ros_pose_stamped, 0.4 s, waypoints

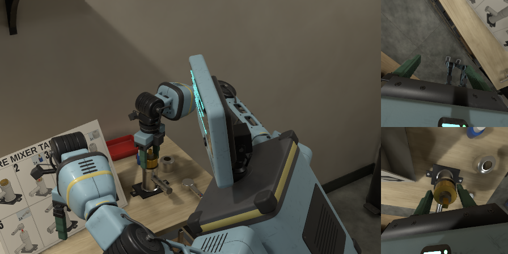R 492 -200 123, 0 0 -100, -21 -98 0, 59. L 484 286 258, 0 0 -100, 0 -100 0, 110. Base. Camera -88 1168 1157, 26 -81 -52, -94 -33 4
right_pose: {position: {x: 0.4916, y: -0.1999, z: 0.1228}, orientation: {x: 0.994, y: -0.105, z: -0.001, w: 0.000}}
right_gripper: {position: 0.0590}
left_pose: {position: {x: 0.4840, y: 0.2860, z: 0.2578}, orientation: {x: -1.000, y: 0.000, z: 0.000, w: 0.000}}
left_gripper: {position: 0.1100}
base: {forward: 0.0000, left: 0.0000, turn_left: 0.000}

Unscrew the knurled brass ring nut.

right_pose: {position: {x: 0.4917, y: -0.2001, z: 0.1228}, orientation: {x: 0.836, y: -0.549, z: -0.001, w: 0.000}}
left_pose: {position: {x: 0.4840, y: 0.2862, z: 0.2576}, orientation: {x: -1.000, y: 0.000, z: 0.000, w: 0.000}}
base: {forward: -0.0002, left: 0.0000, turn_left: 0.000}
